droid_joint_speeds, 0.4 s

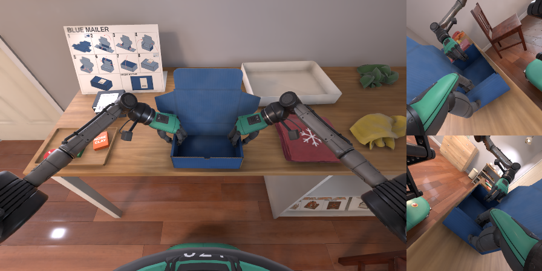R joints 38 32 -39 72 89 -76 -82, 481 -135 49, 1 15 -99, -9 98 15, 5, tips 17 40 123, 22 61 124, 6 60 123, -11 45 57, -22 42 51. L joints 39 32 -43 76 87 -69 -74, 489 104 49, 4 -13 -99, 1 99 -12, 6, tips 17 -37 123, 23 -57 124, 6 -59 122, -10 -45 57, -22 -42 50. Torso joints 316. Base. Head 0 49. Camera 98 0 585, 62 0 -79, 0 -100 0

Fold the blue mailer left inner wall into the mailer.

[0.02, -0.01, 0.00, -0.03, 0.00, -0.01, -0.01, 1.00, 0.000, -0.003, 0.001, 0.001, 0.004, 0.001, 0.000, 0.000, 0.000, 0.000, 0.000, 0.000, 0.000, 0.000, 0.000, 0.02, -0.02, 0.00, -0.05, 0.00, -0.01, -0.03, 1.00, 0.000, 0.000, 0.003, 0.001, -0.001, 0.002, 0.000, -0.006, 0.003, 0.000, 0.000, 0.000, 0.000, 0.000, 0.000, 0.000, 0.000, 0.000, 0.000, 0.00, 0.00]
